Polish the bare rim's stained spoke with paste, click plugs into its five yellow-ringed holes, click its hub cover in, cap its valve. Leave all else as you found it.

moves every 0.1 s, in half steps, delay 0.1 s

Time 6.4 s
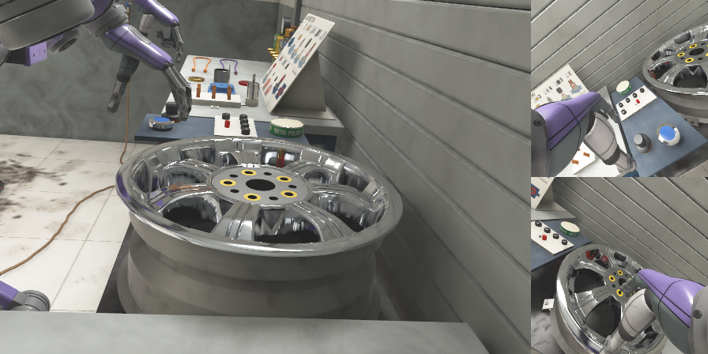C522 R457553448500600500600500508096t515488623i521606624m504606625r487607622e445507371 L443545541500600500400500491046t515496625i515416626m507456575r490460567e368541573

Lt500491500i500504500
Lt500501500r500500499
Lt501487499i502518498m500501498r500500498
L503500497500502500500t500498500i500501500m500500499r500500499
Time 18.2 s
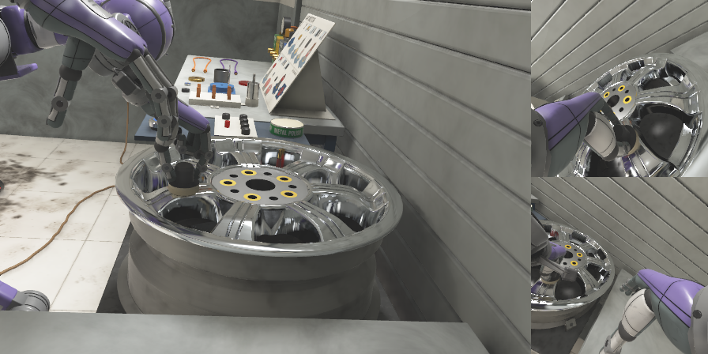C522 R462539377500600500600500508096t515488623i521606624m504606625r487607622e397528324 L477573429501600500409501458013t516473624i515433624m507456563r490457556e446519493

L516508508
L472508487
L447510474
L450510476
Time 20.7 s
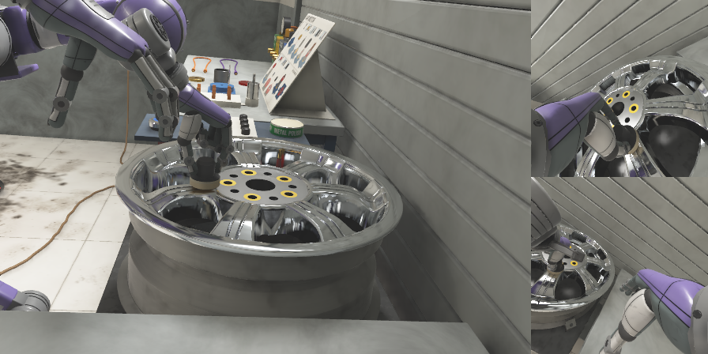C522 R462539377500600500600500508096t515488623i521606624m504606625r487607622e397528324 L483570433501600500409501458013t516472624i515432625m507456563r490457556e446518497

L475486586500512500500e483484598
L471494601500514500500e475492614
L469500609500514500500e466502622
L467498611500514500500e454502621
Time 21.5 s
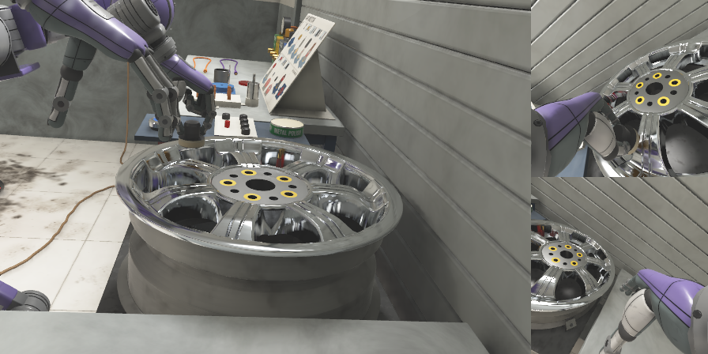C522 R462539377500600500600500508096t515488623i521606624m504606625r487607622e397528324 L472567472501600499403501475013t516472624i515432625m507456563r490457556e431517540

L467498608502514501500e398516597
L467500611500512500500
L467500611500512500500
L467500611500512500500
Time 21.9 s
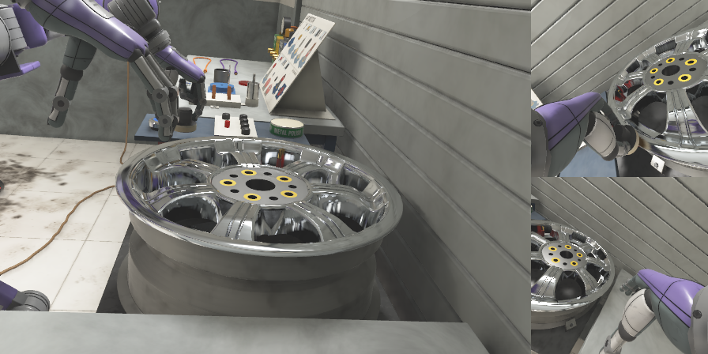C522 R462539377500600500600500508096t515488623i521606624m504606625r487607622e396528324 L465566494501600500401501485013t516472624i515432625m507456563r490457556e410522561

L469498612502512501500
L467500611500512503500
L467504611502512501500
L467510608500514500500
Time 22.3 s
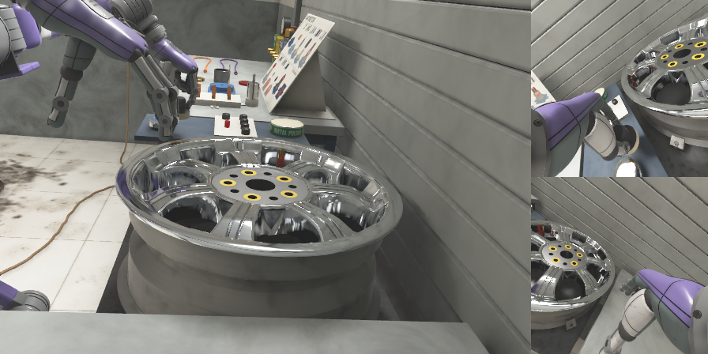C522 R462539377500600500600500508096t515488623i521606624m504606625r487607622e396528324 L458566517500600500400500494013t516472624i515432625m507456563r490457556e384530572

L473522595500514500500
L478534576500514500500
L484536554502512501500e445520494
Re506504499 L490530536502512501500e465518495
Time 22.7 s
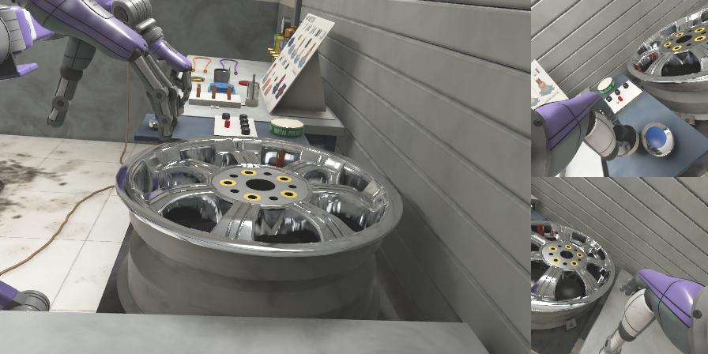C522 R462539377500600500600500508096t515488623i521606624m504606625r487607622e396528324 L452570536501600499400501503013t516472624i515432625m507456563r490457556e362536573

L496526517500508500500
L499524507
L498518499
hold
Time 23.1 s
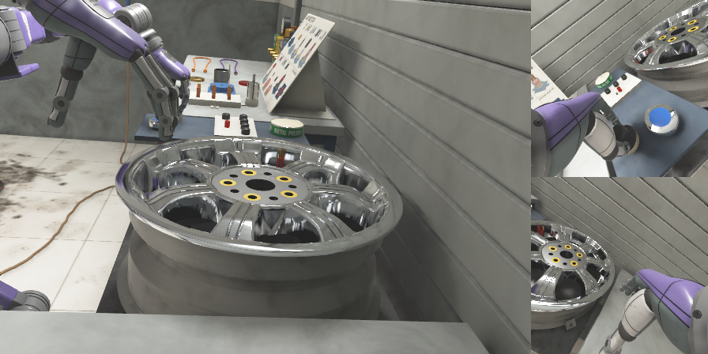C522 R462539377500600500600500508096t515488623i521606624m504606625r487607622e397528324 L451576541500600500400501509013t516472624i515432625m507456563r490457556e357538573

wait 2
Lt500493499i501507499
L500504500t499500500i500501500
Lt500501500i500499500
L500502500t500501500i500499500
L500494500t500501500i500499500
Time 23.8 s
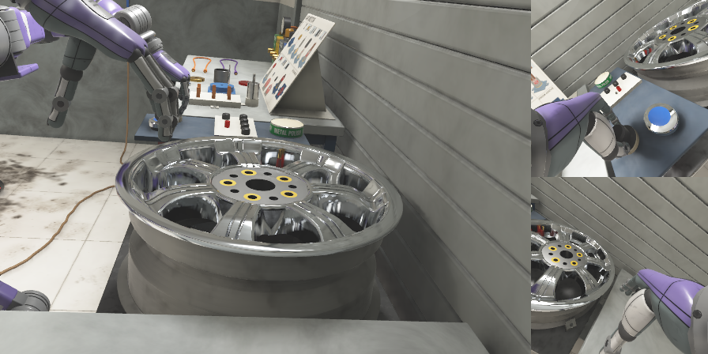C522 R462539377500600500600500508096t515488623i521606624m504606625r487607622e397528324 L451577541501600500400501509015t515474624i515431625m507456563r490457556e357538573

L500482497i500499500
L501460498
L504446498
L523458488500498500500
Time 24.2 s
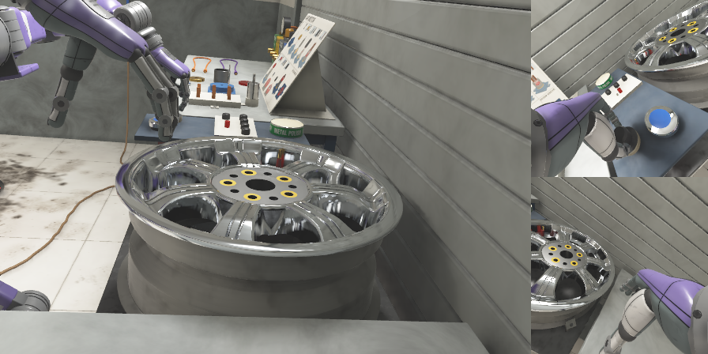C522 R462539377500600500600500508096t515488623i521606624m504606625r487607622e397528324 L451573541500600500400501509017t515475624i515429625m507456563r490457556e358538573

L549480476500494500500t500503500m500501505r500501504
L574498465500492500500m500501507r500501505
L588504457500492500500m500501507r500501505
L594506453500492500500i500499500m499500506r500501505e607474488
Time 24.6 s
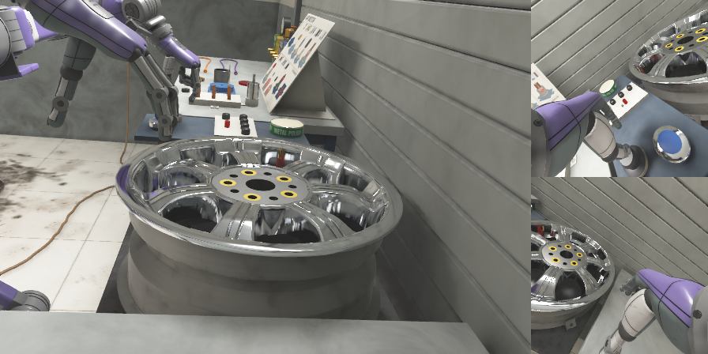C522 R462539377500600500600500508096t515488623i521606624m504606625r487607622e397528324 L459567537500600500400500506018t515477624i515429625m507457567r490458559e370534574

L594506453501492498500r500501505e605472478
L595506455501492498500
L592508455501492498500m500499502
L588508457500492500500
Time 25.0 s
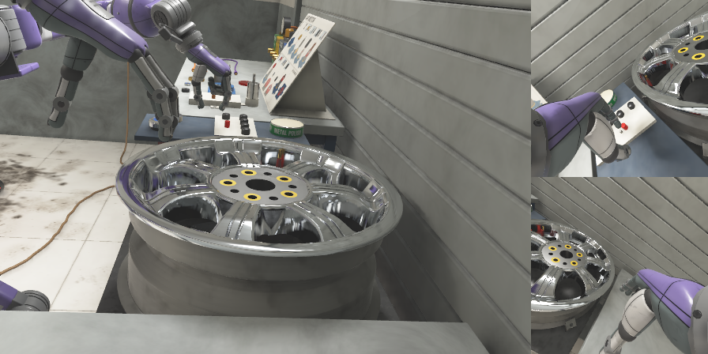C522 R462539377500600500600500508096t515488623i521606624m504606625r487607622e397528324 L479569528500600500400500500020t515477624i515428625m506457573r490460565e392529570

L582510461500492497500
L564514470500490497500
L544520479501492498500e543496476
L522518490
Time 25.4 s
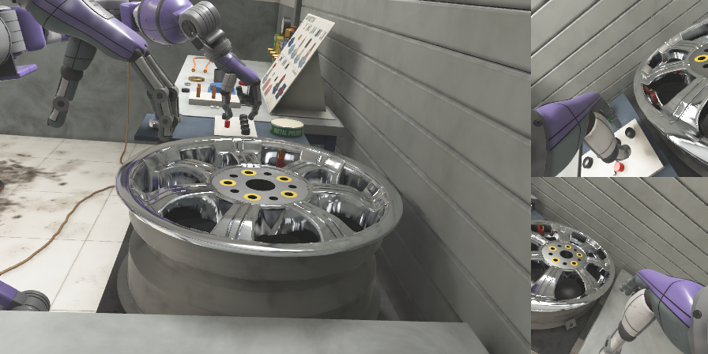C522 R462539377500600500600500508096t515488623i521606624m504606625r487607622e397528324 L495571520500600500400500494020t515477624i515428625m506456574r490460566e409528563

L507512498500498497500
hold
hold
L500500500
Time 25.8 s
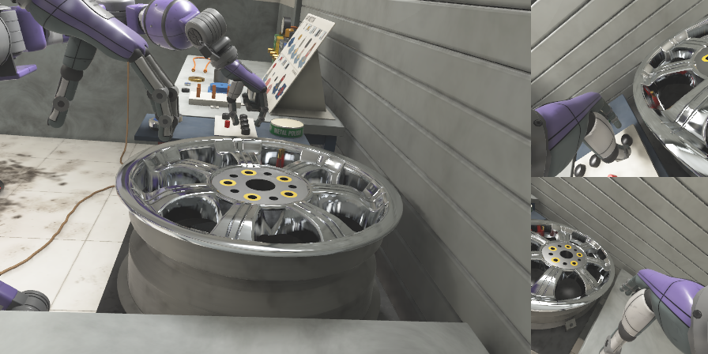C522 R462539377500600500600500508096t515488623i521606624m504606625r487607622e397528324 L498574518501600500400501492020t515477624i515428625m506456574r490460566e411528561

hold
L500504500t500498500i500501500
L500514500500500503500t500492500i500507500
L501524498t500490500i500511500
L501522498t500496500
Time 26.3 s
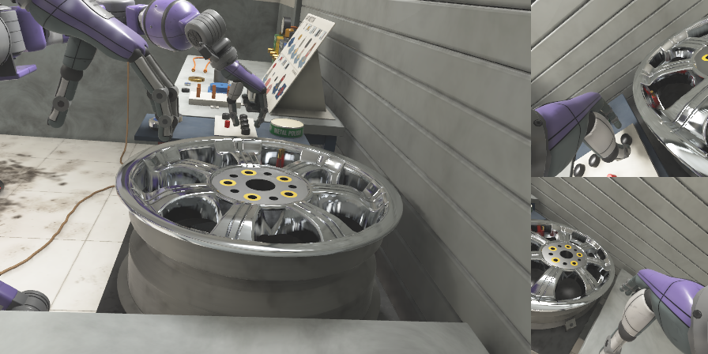C522 R462539377500600500600500508096t515488623i521606624m504606625r487607622e397528324 L498575518501600500400501492017t515475624i515430625m506456574r490460566e412528561

L500512500t500497500i500504500
Lt500498499
Lt501491498i501507498m500500498r500500498
Lt501486496i502513496m500500497r500500497
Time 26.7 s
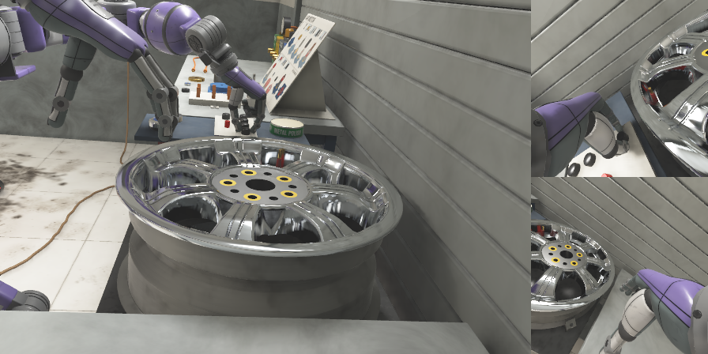C522 R462539377500600500600500508096t515488623i521606624m504606625r487607622e397528324 L498578518500600500400500492008t515470624i515437625m506456574r490460566e412529561

Lt501486495i502514495m500500497r500500497
Lt501485495i502515495m500500497r500500497
Lm500500497r500500497
L500498500m500500497
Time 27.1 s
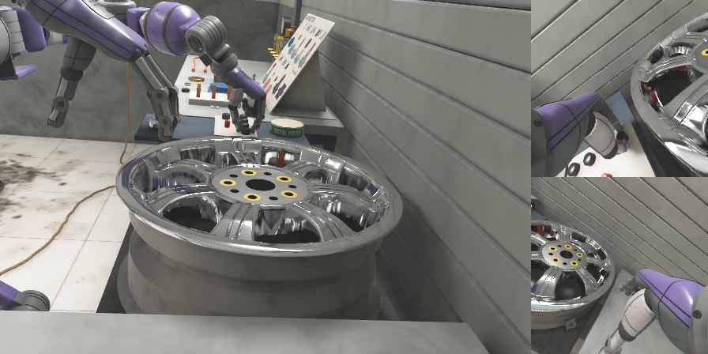C522 R462539377500600500600500508096t515488623i521606624m504606625r487607622e397528324 L498578518500600500400500492006t515468624i515438625m506456571r490459562e412529561

L500488500t502485496m500500497r500499497
L501474496
L503466474m500500497r500499497
L504464449
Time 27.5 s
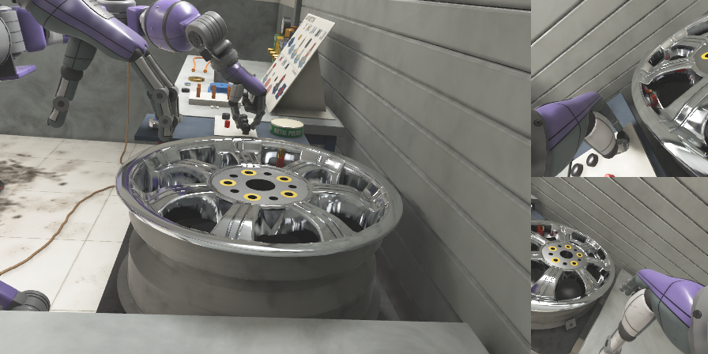C522 R462539377500600500600500508096t515488623i521606624m504606625r487607622e397528324 L498574518500600500400500492006t515468624i515438625m506456567r490459558e412528561

L505476419m500500497r500499498e544480463
L507488399e557480451
L508498387e562484442
L508502387m500499498e560488438
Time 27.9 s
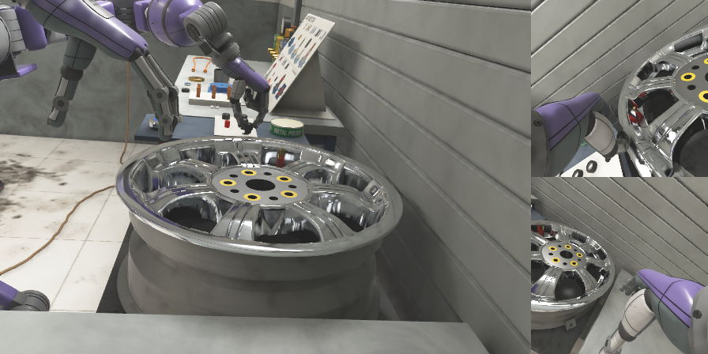C522 R462539377500600500600500508096t515488623i521606624m504606625r487607622e397528324 L499570500500600500400500492006t515468624i515438625m506456564r490458556e420525554

L507502389e559486429
L507502389
L507502386
L508502387
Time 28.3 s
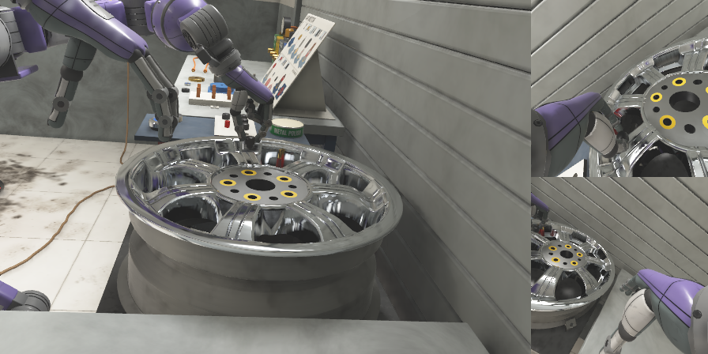C522 R462539377500600500600500508096t515488623i521606624m504606625r487607622e397529324 L501571477500600500400500492007t515468624i515438625m506455562r490457556e432522540

L507502389e544492409
L507502386e540494406
L507502389e533498405
L506506390500502500500e528502401
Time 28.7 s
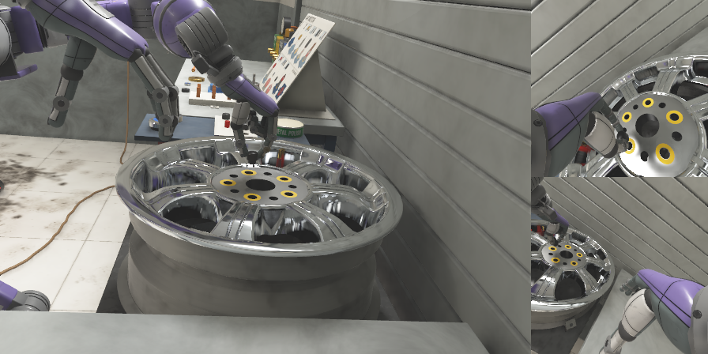C522 R462539377500600500600500508096t515488623i521606624m504606625r487607622e397528324 L503571453500600500400500492007t515468624i515438625m506455562r490457556e442521522

L507508401e520502407
L506512414
L503516440
L502518460
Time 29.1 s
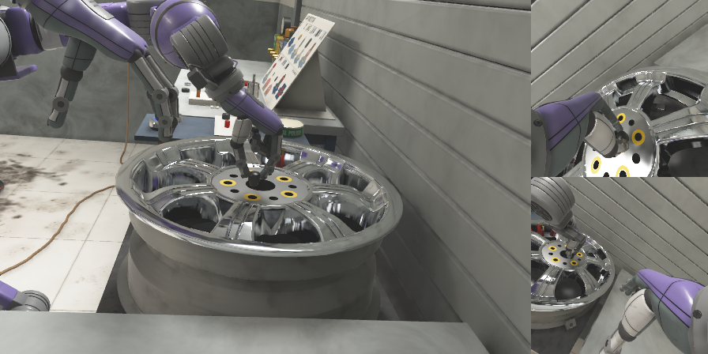C522 R462539377500600500600500508096t515488623i521606624m504606625r487607622e397528324 L504573434499600500400499492007t515468624i515438625m506455562r490457556e446522503

L501512483
hold
hold
hold
hold
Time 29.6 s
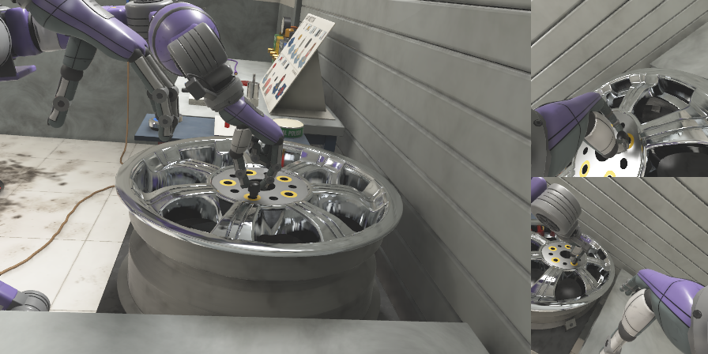C522 R462539377500600500600500508096t515488623i521606624m504606625r487607622e397528324 L504575431500600500400500492007t515468624i515438625m506455562r490457556e447524498

L500504500
L500510500498498499500
L497514500
L499516502
hold
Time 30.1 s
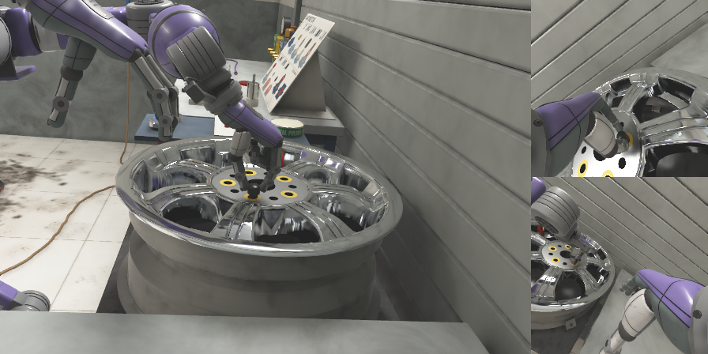C522 R462539377500600500600500508096t515488623i521606624m504606625r487607622e397528324 L504576430500600499400500492007t515468624i515438625m506455562r490457556e447525498

hold
hold
Lt500492498i501507498
L500500500t500501500i500501500
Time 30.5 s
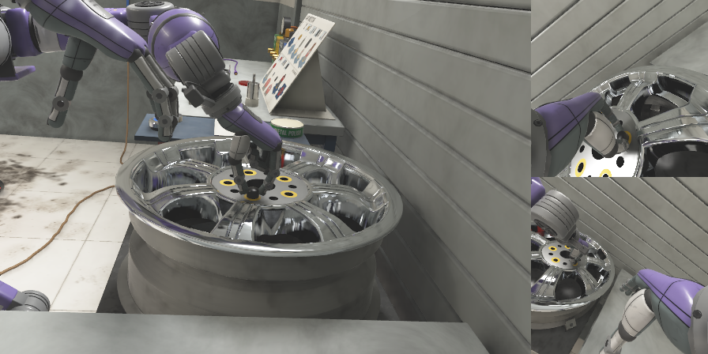C522 R462539377500600500600500508096t515488623i521606624m504606625r487607622e397528324 L504578431500600499400500492007t515468624i515438625m506455562r490457556e447525498

Li500499500
Lt500501500i500498500
L500498500t500501500i500498500
L500492500t500502500i500497500
L500482500t500508500i500493500m500501504r500501504
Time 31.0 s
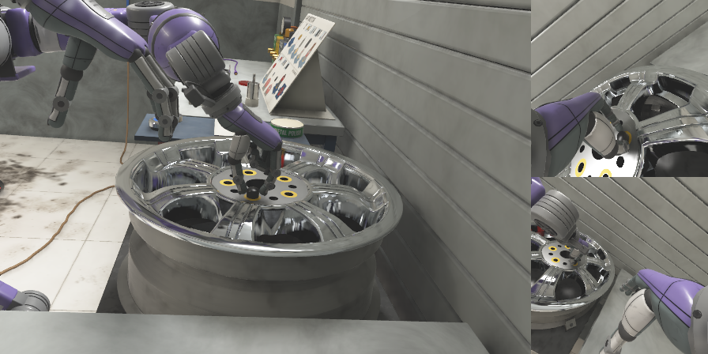C522 R462539377500600500600500508096t515488623i521606624m504606625r487607622e397528324 L504578431500600499400500492010t515471624i515436625m506455562r490457556e447525498

L500474503t500507500i500494500m500501506r500501505
L499476526m500500506r500501505
L496480554m500500506r500501505e495482550
L495490581m500500505r500501505e490484578
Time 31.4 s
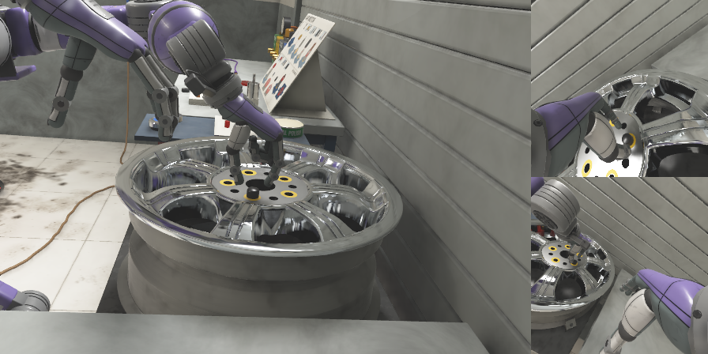C522 R462539377500600500600500508096t515488623i521606624m504606625r487607622e397528324 L504573432500600500400500491020t515477624i515429625m506456568r490459561e447523500

L493494599m500500502
L494500607502500501500m500500502
L494500607
L494500604e467502590
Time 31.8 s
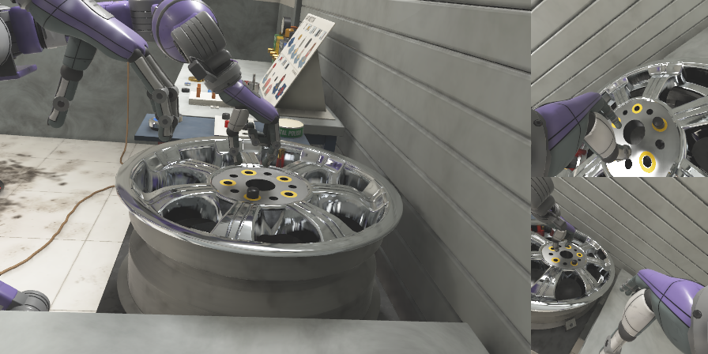C522 R462539377500600500600500508096t515488623i521606624m504606625r487607622e397528324 L502572451500600500400500492021t515478624i515429625m506456572r490460566e443522518

L492500606m500500501e458498588
L494500604e456500581
L494500604e453508578
L492498606e448508574
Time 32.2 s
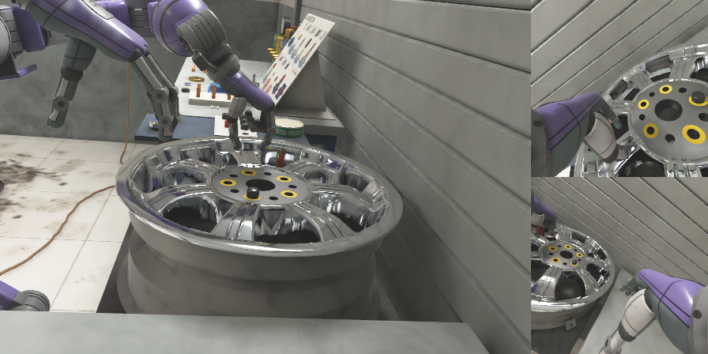C522 R462539377500600500600500508096t515488623i521606624m504606625r487607622e397528324 L501572473500600500400500492020t515478624i515429625m507456574r490460566e435522536

L492500603e446504567
L494500607
L494500607
L493500609
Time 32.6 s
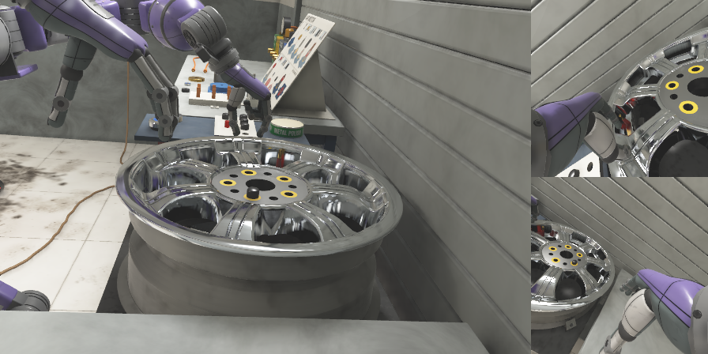C522 R462539377500600500600500508096t515488623i521606624m504606625r487607622e397528324 L499572495500600500400500492020t515478624i515429625m507456574r490460566e424524550

L494500604
L493500601e447510542
L494500591e455506532
L495504571e464506525
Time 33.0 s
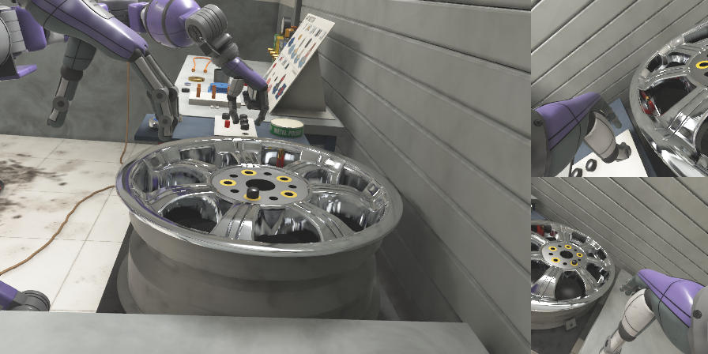C522 R462539377500600500600500508096t515488623i521606624m504606625r487607622e397528324 L498572517500600500400500492020t515478624i515429625m507456574r490460566e413527560

L498508553e476506516
L500510528
L499508510
L500508500
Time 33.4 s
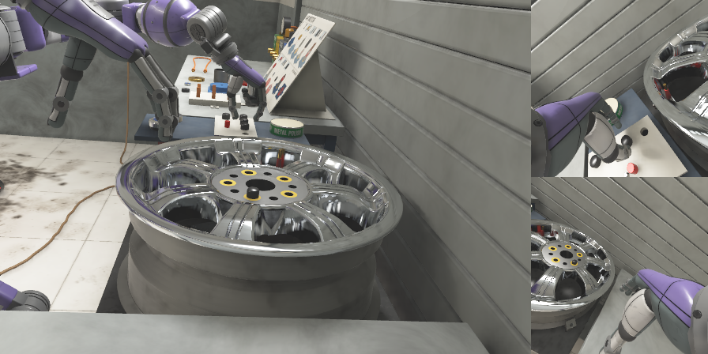C522 R462539377500600500600500508096t515488623i521606624m504606625r487607622e397528324 L497573528500600500400500492020t515478624i515429625m507456574r490460566e407528564

hold
hold
hold
L500512500t500494500i500505500
L500524500500502500500t500489500i500511500
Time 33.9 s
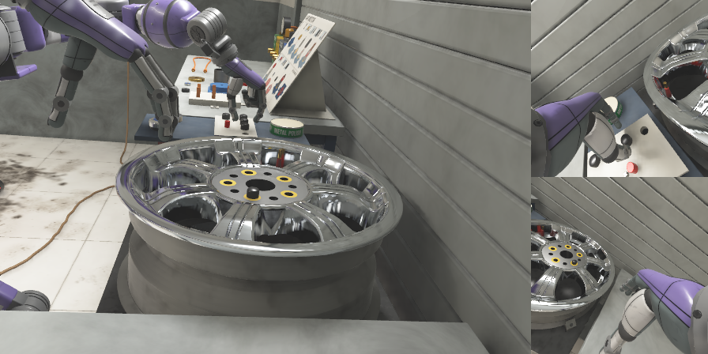C522 R462539377500600500600500508096t515488623i521606624m504606625r487607622e397528324 L497574528500600500400500491020t515478624i515429625m507456574r490460566e407528564

L499524502t500496499i500504499
L500512500t500499500i500501500
Li499500500
Lt500494499i500507499
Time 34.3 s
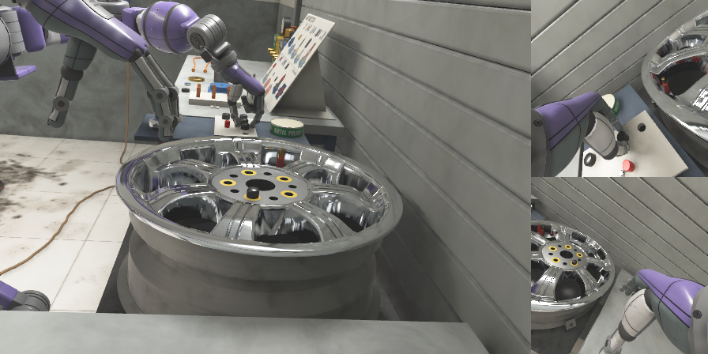C522 R462539377500600500600500508096t515488623i521606624m504606625r487607622e397528324 L497578528500600500400500492011t515471624i515435625m507456574r490460566e407530564

Lt501488497i502513497m500500497r500500497
Lt500501500i500499500m500500501r500500501
Lt500495499i500504499m500501500r500500501
Lt501489497i501510497m500500498r500500498
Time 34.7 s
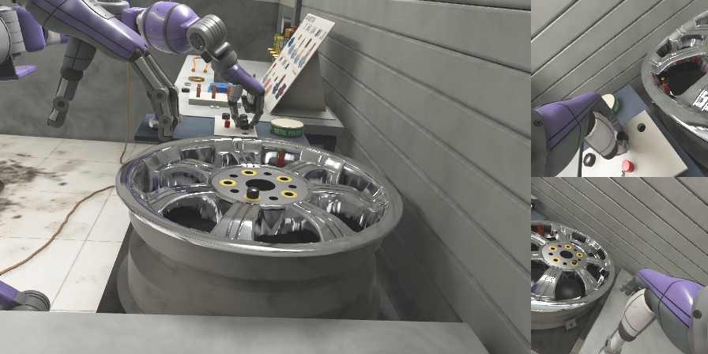C522 R462539377500600500600500508096t515488623i521606624m504606625r487607622e397528324 L497578528500600500400500492008t515470624i516438625m507456572r490460564e407530564

L500498500t501485495i502514495m500500497
L500488500m500500497
L500474497t501486496i502514496m500500497r500500497
L504466477m500500497
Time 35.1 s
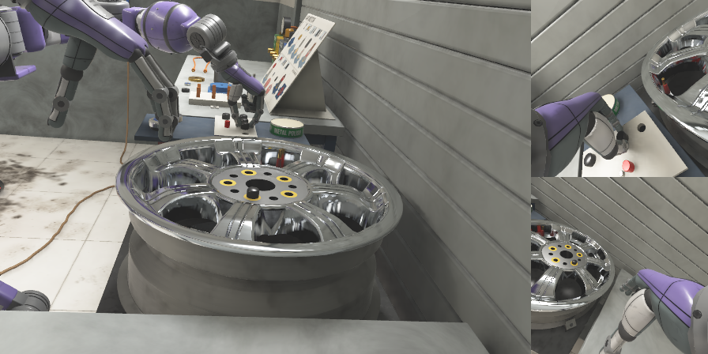C522 R462539377500600500600500508096t515488623i521606624m504606625r487607622e397528324 L497577528500600500400500492006t515469624i515439625m507456571r490460563e407529564

L511464452m500500497r500500497
L519476424e547478466
L524488406m500500497r500499497e556476458
L526496397
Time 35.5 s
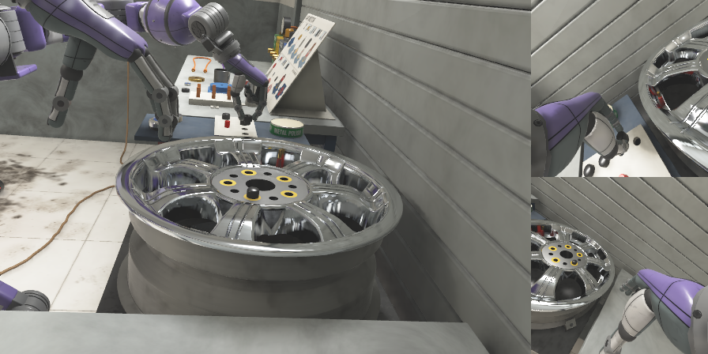C522 R462539377500600500600500508096t515488623i521606624m504606625r487607622e397528324 L499570520500600500400500492006t515469624i515439625m507456567r490460559e412526560

L526500394t502486496i502514495m500500497r500499498
L525502396
L525504398m500499498r500499499
L525502396e557492428
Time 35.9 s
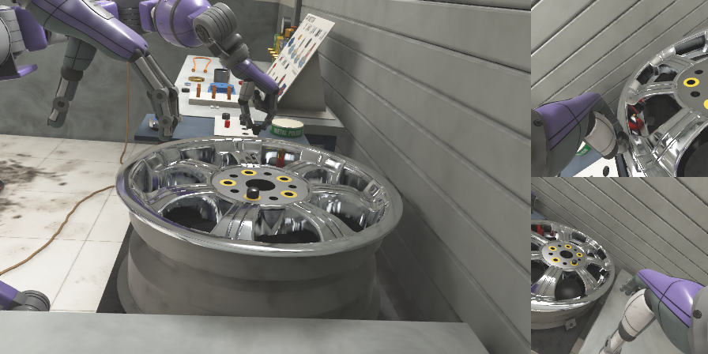C522 R462539377500600500600500508096t515488623i521606624m504606625r487607622e397528324 L505570498500600500400500492007t515469624i515439625m507456564r490458557e425524549

L525502396e553490424
L526502397e550492419
L525504398e544496417
L525502398
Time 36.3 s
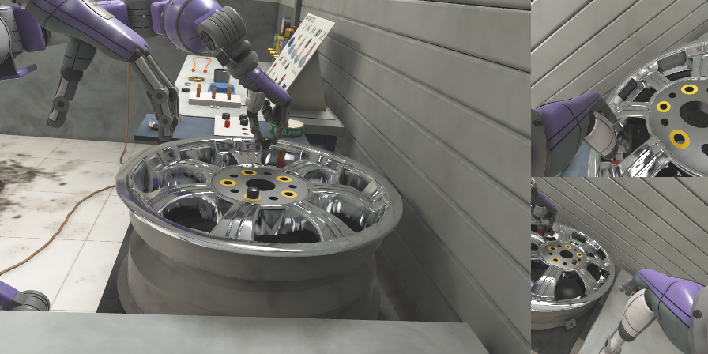C522 R462539377500600500600500508096t515488623i521606624m504606625r487607622e397528324 L510571477500600500400500492007t515469624i515439625m507455563r490458556e437522533

L525500398
L525502396
L524504400
L522508409e517502405
